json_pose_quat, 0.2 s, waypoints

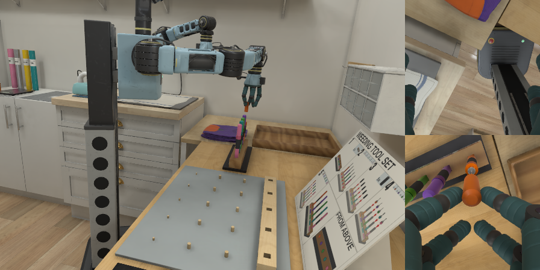R 537 22 234, 0 0 -100, 74 67 0, 13, tips 19 -15 131, 19 14 131, -19 9 130, -19 -9 130. L 364 269 359, 0 0 -100, 0 -100 0, 112, tips 19 66 131, 19 -66 131, -19 -66 131, -19 66 131. Base. Camera 39 -1192 466, 22 93 -29, 98 -21 6
{"right": {"position": [0.537, 0.022, 0.234], "rotation": [0.001, -0.406, -0.914, 0.002], "gripper": 0.013, "thumb": [0.019, -0.015, 0.131], "index": [0.019, 0.014, 0.131], "middle": [-0.019, 0.009, 0.130], "ring": [-0.019, -0.009, 0.130]}, "left": {"position": [0.364, 0.269, 0.359], "rotation": [0.001, 1.000, 0.000, -0.001], "gripper": 0.112, "thumb": [0.019, 0.066, 0.131], "index": [0.019, -0.066, 0.131], "middle": [-0.019, -0.066, 0.131], "ring": [-0.019, 0.066, 0.131]}, "base": [0.000, 0.000, 0.000]}

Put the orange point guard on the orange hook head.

{"right": {"position": [0.537, 0.022, 0.227], "gripper": 0.000, "thumb": [0.019, -0.013, 0.130], "index": [0.019, 0.009, 0.129], "middle": [-0.019, 0.008, 0.130], "ring": [-0.019, -0.008, 0.130]}, "left": {"rotation": [0.000, 1.000, 0.000, -0.001]}}
